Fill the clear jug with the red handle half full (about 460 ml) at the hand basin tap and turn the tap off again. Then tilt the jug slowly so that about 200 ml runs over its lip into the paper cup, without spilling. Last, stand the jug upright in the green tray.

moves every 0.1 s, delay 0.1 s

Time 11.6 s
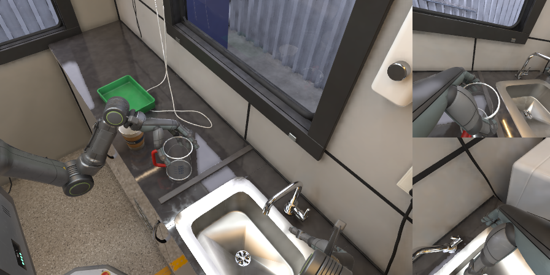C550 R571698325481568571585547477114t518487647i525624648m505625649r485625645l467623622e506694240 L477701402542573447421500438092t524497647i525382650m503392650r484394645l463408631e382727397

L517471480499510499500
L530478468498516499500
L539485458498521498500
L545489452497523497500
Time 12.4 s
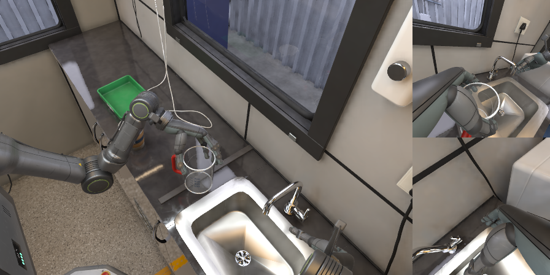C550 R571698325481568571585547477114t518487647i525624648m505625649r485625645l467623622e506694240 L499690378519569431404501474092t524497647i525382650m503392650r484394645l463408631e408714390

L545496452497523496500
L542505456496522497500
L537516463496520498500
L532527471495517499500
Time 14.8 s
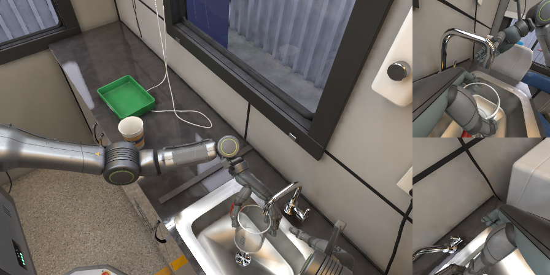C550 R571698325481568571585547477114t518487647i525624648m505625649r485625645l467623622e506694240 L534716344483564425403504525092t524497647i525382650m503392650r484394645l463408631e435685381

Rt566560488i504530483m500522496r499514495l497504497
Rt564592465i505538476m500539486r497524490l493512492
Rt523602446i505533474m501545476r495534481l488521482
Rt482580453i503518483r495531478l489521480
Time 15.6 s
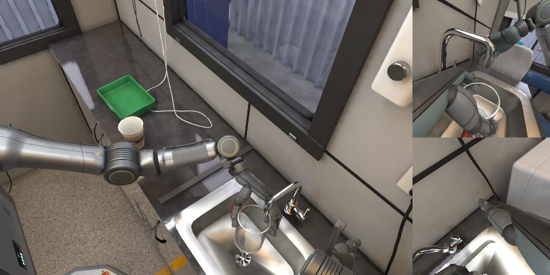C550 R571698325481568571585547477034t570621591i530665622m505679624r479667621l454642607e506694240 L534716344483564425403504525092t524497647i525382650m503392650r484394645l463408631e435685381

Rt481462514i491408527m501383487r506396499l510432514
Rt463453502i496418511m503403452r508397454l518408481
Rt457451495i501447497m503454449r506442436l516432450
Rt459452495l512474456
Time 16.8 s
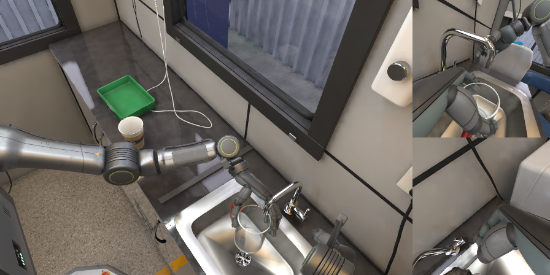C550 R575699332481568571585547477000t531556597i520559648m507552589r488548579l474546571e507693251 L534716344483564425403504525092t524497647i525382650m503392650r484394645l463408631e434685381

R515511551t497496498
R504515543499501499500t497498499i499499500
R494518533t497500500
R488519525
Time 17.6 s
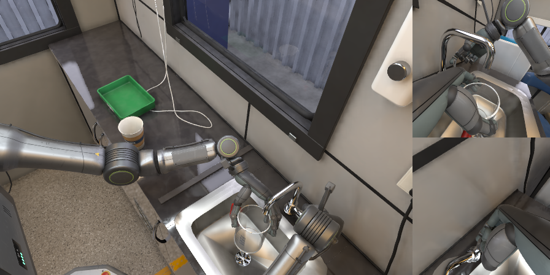C550 R576709353482568571585547476000t526552596i520559649m507552588r488548579l474546571e503698270 L534716344483564425403504525092t524497647i525382650m503392650r484394645l463408631e434686381

R484501492
R483501491i501497499
R483503490
R484505490i500496499
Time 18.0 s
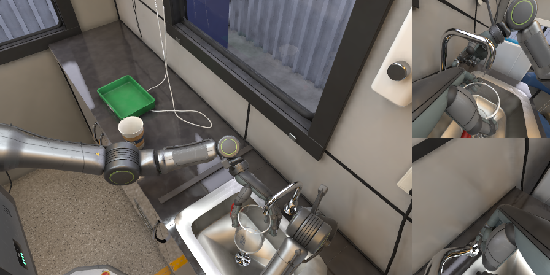C550 R572709351483568571585547476000t525552595i521559649m507552588r488548579l474546571e501701267 L534716344483564425403504525092t524497647i525382650m503392650r484394645l463408631e434685381

R486505490
R487507490
R491505491
R498499494
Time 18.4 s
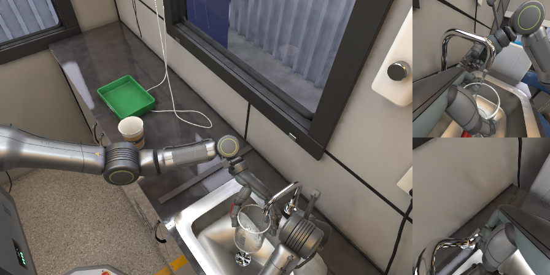C550 R568711349483568571585547476000t525552595i521555648m507552588r488548579l474546571e499704264 L534716344483563425403504525092t524497647i525382650m503392650r484394645l463408631e434685381

R505492492
R512485484
R514478473
R510474462i500502501
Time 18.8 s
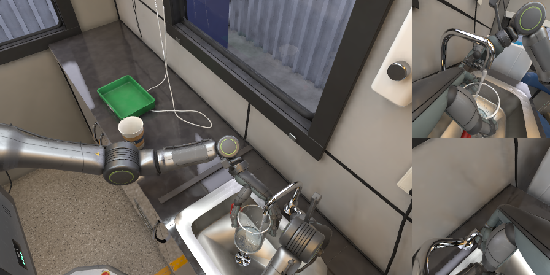C550 R570709345482568571585547476000t525552596i521555647m507552588r488548579l474546571e502701260 L534716344483564425403504525092t524497647i525382650m503392650r484394645l463408631e435685380

R504474457
R498476456 L497498500
R496480462
R496484470
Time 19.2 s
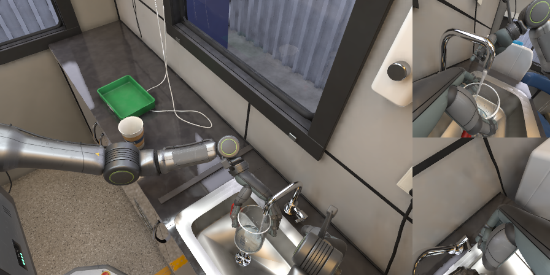C550 R571701332483568571585547476000t525552596i521556648m507552588r488548579l474546571e505696246 L534716344483564425403504525092t524497647i525382650m503392650r484394645l463408631e434685381

R497489480 L497498500
R497494489
hold
R498498499
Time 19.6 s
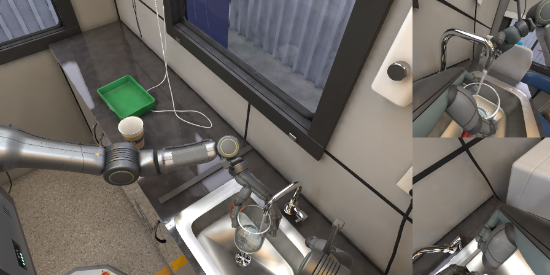C550 R571698325482568571585547476000t525552596i521556648m507552588r488548579l474546571e506694240 L534716344483564425403504525092t524497647i525382650m503392650r484394645l463408631e434686381

hold
L498498500
hold
hold
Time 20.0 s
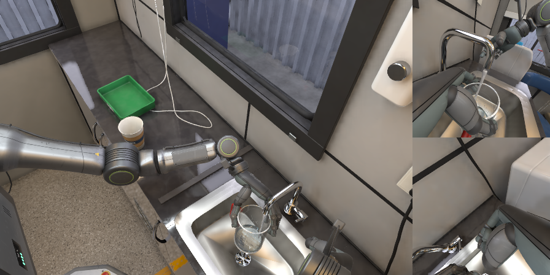C550 R571698325482568571585547476000t525552596i521556648m507552588r488548579l474546571e506694240 L534716344483564425403504525092t524497647i525382650m503392650r484394645l463408631e434685381

hold
hold
hold
hold
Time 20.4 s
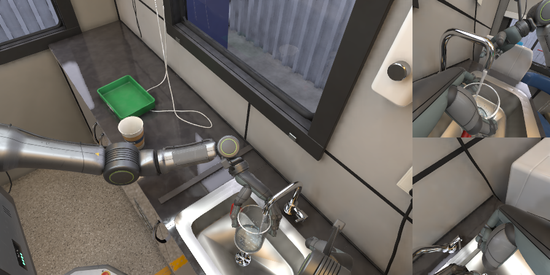C550 R571698325482568571585547476000t525552596i521556648m507552588r488548579l474546571e506694240 L534716344483564425403504525092t524497647i525382650m503392650r484394645l463408631e434685381

hold
hold
hold
hold
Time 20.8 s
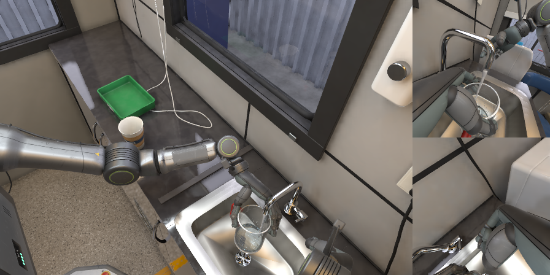C550 R571698325482568571585547476000t525552596i521556648m507552588r488548579l474546571e506694240 L534716344483564425403504525092t524497647i525382650m503392650r484394645l463408631e434685381

hold
hold
hold
hold
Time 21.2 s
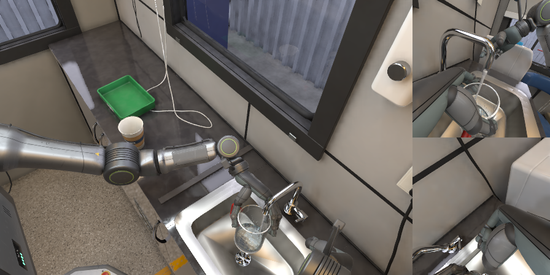C550 R571698325482568571585547476000t525552596i521556648m507552588r488548579l474546571e506694240 L534716344483564425403504525092t524497647i525382650m503392650r484394645l463408631e434685381

hold
hold
hold
hold
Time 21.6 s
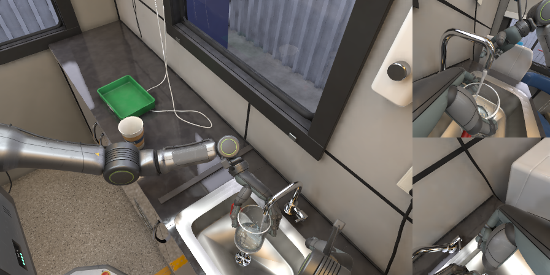C550 R571698325482568571585547476000t525552596i521556648m507552588r488548579l474546571e506694240 L534716344483564425403504525092t524497647i525382650m503392650r484394645l463408631e434685381

hold
hold
hold
hold
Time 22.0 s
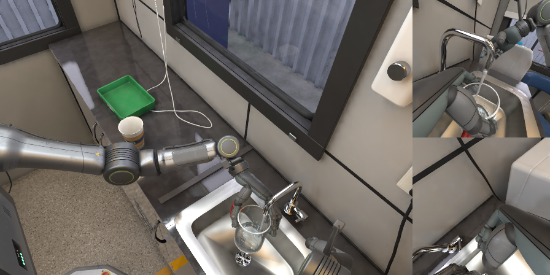C550 R571698325482568571585547476000t525552596i521556648m507552588r488548579l474546571e506694240 L534716344483564425403504525092t524497647i525382650m503392650r484394645l463408631e434685381

hold
hold
hold
hold
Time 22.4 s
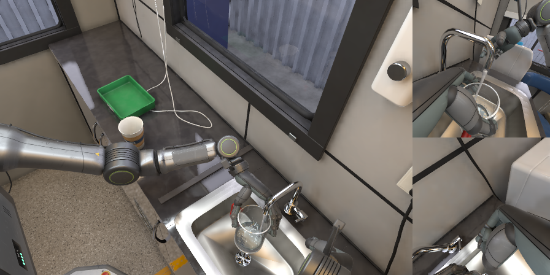C550 R571698325482568571585547476000t525552596i521556648m507552588r488548579l474546571e506694240 L534716344483564425403504525092t524497647i525382650m503392650r484394645l463408631e434685381

hold
hold
hold
hold
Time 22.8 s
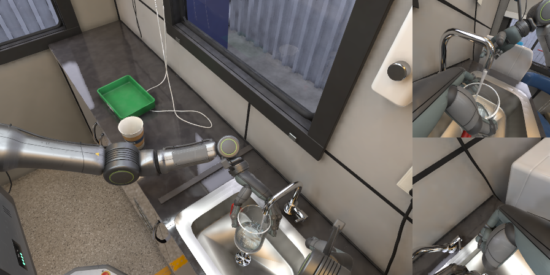C550 R571698325482568571585547476000t525552596i521556648m507552588r488548579l474546571e506694240 L534716344483564425403504525092t524497647i525382650m503392650r484394645l463408631e434685381

hold
hold
hold
hold
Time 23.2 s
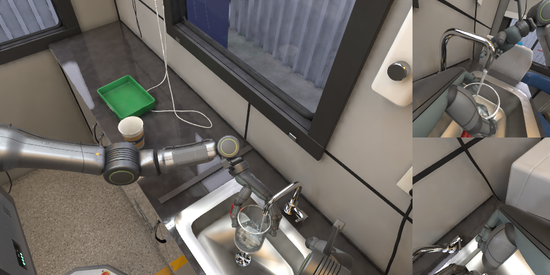C550 R571698325482568571585547476000t525552596i521556648m507552588r488548579l474546571e506694240 L534716344483564425403504525092t524497647i525382650m503392650r484394645l463408631e434685381

hold
hold
hold
hold
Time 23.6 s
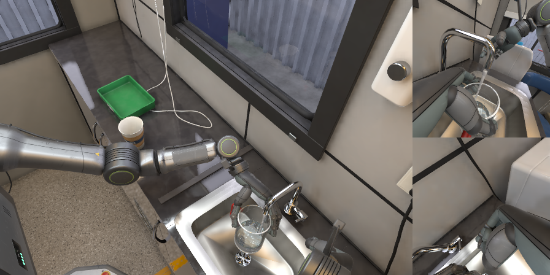C550 R571698325482568571585547476000t525552596i521556648m507552588r488548579l474546571e506694240 L534716344483564425403504525092t524497647i525382650m503392650r484394645l463408631e434685381

hold
hold
hold
hold
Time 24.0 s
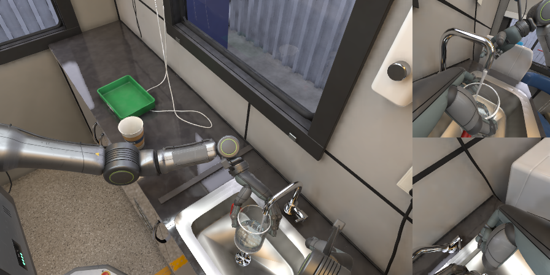C550 R571698325482568571585547476000t525552596i521556648m507552588r488548579l474546571e506694240 L534716344483564425403504525092t524497647i525382650m503392650r484394645l463408631e434685381

hold
hold
hold
hold
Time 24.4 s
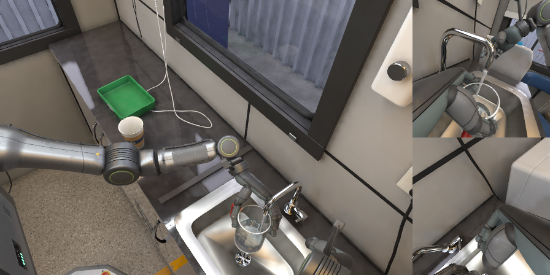C550 R571698325482568571585547476000t525552596i521556648m507552588r488548579l474546571e506694240 L534716344483564425403504525092t524497647i525382650m503392650r484394645l463408631e434685381

hold
hold
hold
hold
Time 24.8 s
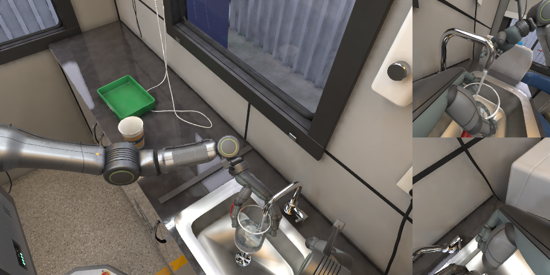C550 R571698325482568571585547476000t525552596i521556648m507552588r488548579l474546571e506694240 L534716344483564425403504525092t524497647i525382650m503392650r484394645l463408631e434685381

hold
hold
hold
hold
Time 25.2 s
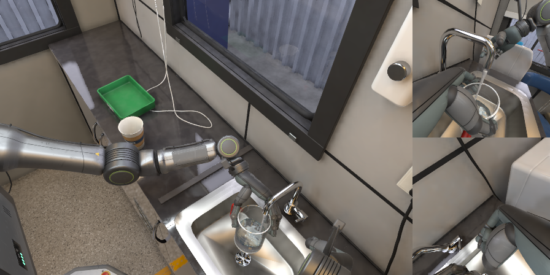C550 R571698325482568571585547476000t525552596i521556648m507552588r488548579l474546571e506694240 L534716344483564425403504525092t524497647i525382650m503392650r484394645l463408631e434685381

hold
hold
hold
hold
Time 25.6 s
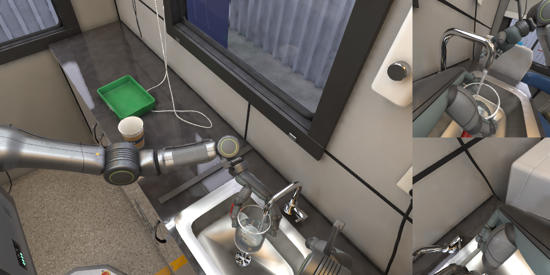C550 R571698325482568571585547476000t525552596i521556648m507552588r488548579l474546571e506694240 L534716344483564425403504525092t524497647i525382650m503392650r484394645l463408631e434685381

hold
hold
hold
hold
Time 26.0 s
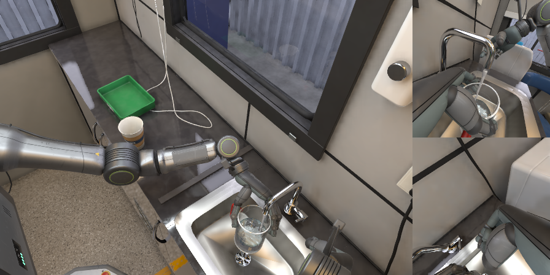C550 R571698325482568571585547476000t525552596i521556648m507552588r488548579l474546571e506694240 L534716344483564425403504525092t524497647i525382650m503392650r484394645l463408631e434685381

hold
hold
hold
hold
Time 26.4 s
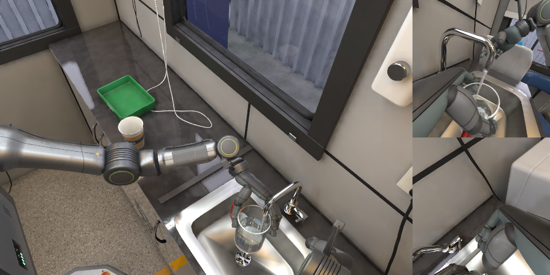C550 R571698325482568571585547476000t525552596i521556648m507552588r488548579l474546571e506694240 L534716344483564425403504525092t524497647i525382650m503392650r484394645l463408631e434685381

hold
hold
hold
hold
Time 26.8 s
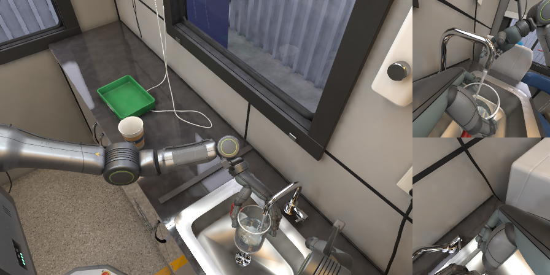C550 R571698325482568571585547476000t525552596i521556648m507552588r488548579l474546571e506694240 L534716344483564425403504525092t524497647i525382650m503392650r484394645l463408631e434685381

hold
hold
hold
hold
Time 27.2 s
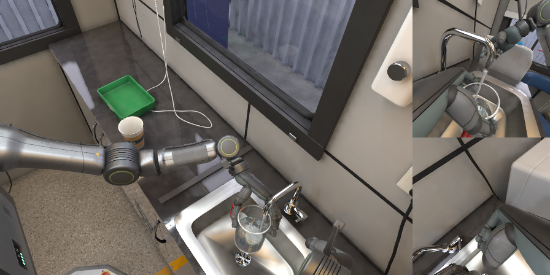C550 R571698325482568571585547476000t525552596i521556648m507552588r488548579l474546571e506694240 L534716344483564425403504525092t524497647i525382650m503392650r484394645l463408631e434685381

hold
hold
hold
hold
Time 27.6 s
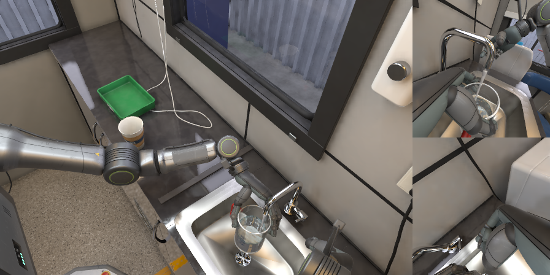C550 R571698325482568571585547476000t525552596i521556648m507552588r488548579l474546571e506694240 L534716344483563425403504525092t524497647i525382650m503392650r484394645l463408631e434685381

hold
hold
hold
hold
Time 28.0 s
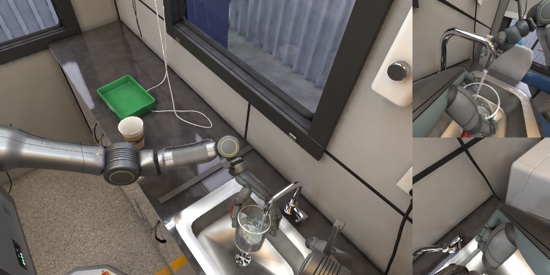C550 R571698325482568571585547476000t525552596i521556648m507552588r488548579l474546571e506694240 L534716344483563425403504525092t524497647i525382650m503392650r484394645l463408631e434685381

hold
hold
hold
hold
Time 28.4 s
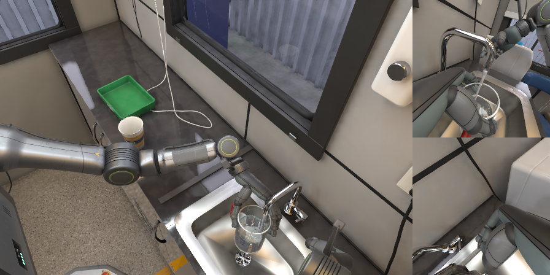C550 R571698325482568571585547476000t525552596i521556648m507552588r488548579l474546571e506694240 L534716344483563425403504525092t524497647i525382650m503392650r484394645l463408631e434685381

hold
hold
R497503505
R496510511
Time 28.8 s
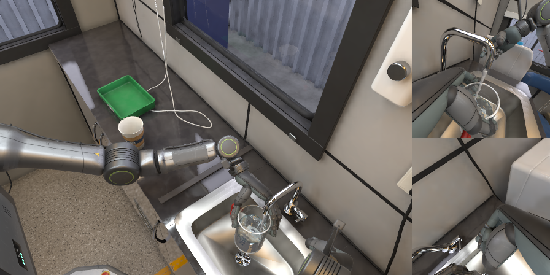C550 R571698325482568571585547476000t525552596i521556648m507552588r488548579l474546571e506694241 L534716344483563425403504525092t524497647i525382650m503392650r484394645l463408631e434685381

R494520522
R492529531
R489535537
R487536539
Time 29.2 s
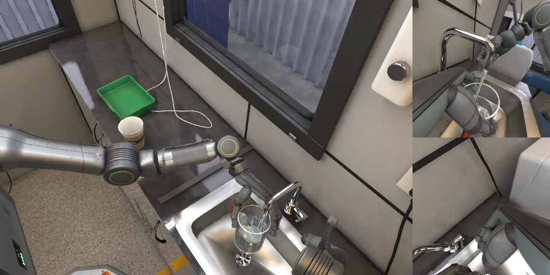C550 R570704331482568571585547476000t525552596i521556648m507552588r488548579l474546571e503698246 L534716344483564425403504525092t524497647i525382650m503392650r484394645l463408631e434685381

R484532536
R483523530
R488510522
R496497515
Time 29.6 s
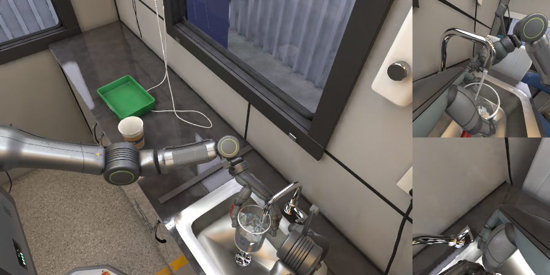C550 R565716344482568571585547476000t525552596i521556648m507552588r488548579l474546571e496707259 L534716344483563425403504525092t524497647i525382650m503392650r484394645l463408631e434685381

R502489510
R505485509
R507484510
R509485510 L497497501
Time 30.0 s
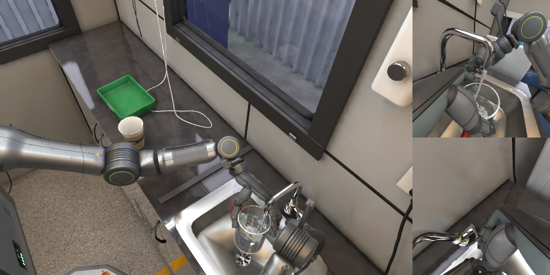C550 R566714346482568571585547476000t525552596i521557648m507552588r488548579l474546571e498705262 L534716344483564425403504525092t524497647i525382650m503392650r484394645l463408631e434685380

R510486511i499500500
R511488511
R511490511
R510492510
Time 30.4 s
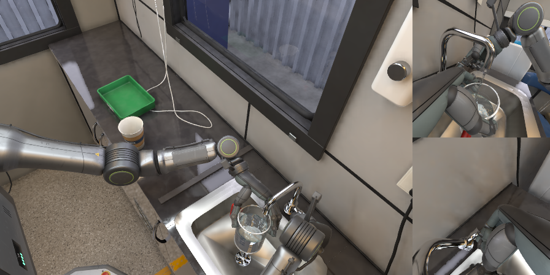C550 R570711349482568571585547476000t525552596i520557648m507552588r488548579l474546571e500702266 L534716344483564425403504525092t523497647i525382650m503392650r484394645l463408631e434686380

R503494504
R496494497 L498497501
R496489486
R500485474i500501500
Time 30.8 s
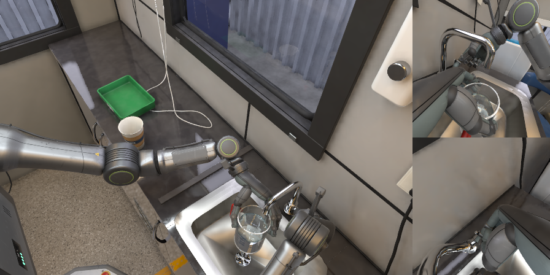C550 R571709350482568571585547476000t525552596i520557648m507552588r488548579l474546571e501701266 L534716344483563425403504525092t523497647i525382650m503392650r484394645l463408631e434685381

R503479462
R503476454 L497497499
R500476452i500502501
R497478454
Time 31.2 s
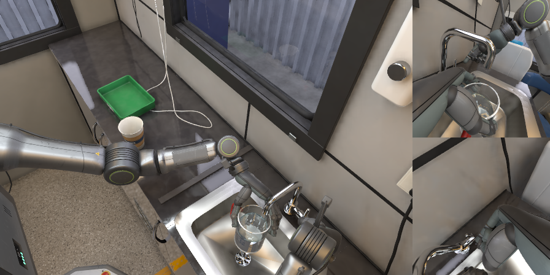C550 R572703338483569571585547476000t525552596i521554647m507552588r488548579l474546571e504697252 L534716344483563425403504525092t523497647i525382650m503392650r484394645l463408631e434685380

R495483463
R496488473
R497492485
hold
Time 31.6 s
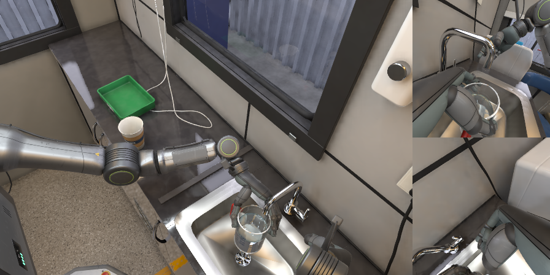C550 R571698326483568571585547476000t525552596i521556648m507552588r488548579l474546571e506694241 L534716344483563425403504525092t523497647i525382650m503392650r484394645l463408631e434686381

hold
hold
L494493503
L490488506499501499500
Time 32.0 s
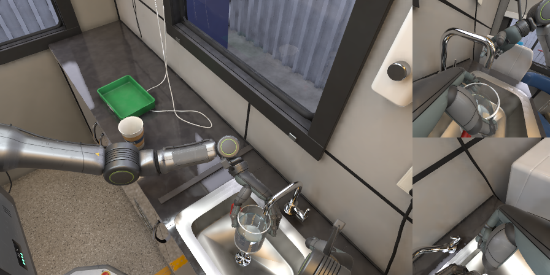C550 R571698325482568571585547476000t525552596i521556648m507552588r488548579l474546571e506694240 L534716344483563425403504525092t523497647i525382650m503392650r484394645l463408631e434686381

L484482511499501498500
R498498500 L480476516498501497500
L475469520499499497500
L473465521499496497500
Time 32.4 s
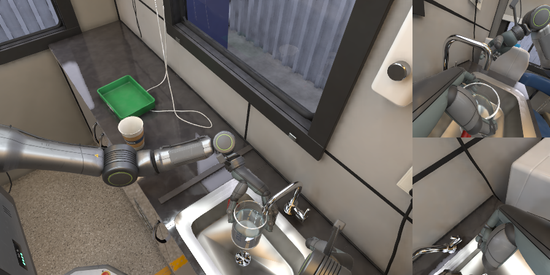C550 R571698325482568571585547476000t525552596i521556648m507552588r488548579l474546571e506694240 L530711348484563424404507525092t523497647i525382650m503392650r484394645l463408631e430692383

L471462521501493498500
L470461520502490499500
L469459522503488499500
L467459524503486500500
